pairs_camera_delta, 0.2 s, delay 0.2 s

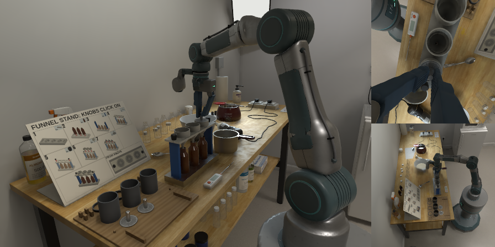R 61 -37 1019, 0 95 32, -83 -17 53, 10. Base. Camera 484, -4 -96 -29

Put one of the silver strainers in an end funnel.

position x=+1 y=+2 z=+1 grip=-10 | base forward=+0 left=+0 turn_left=+0.0
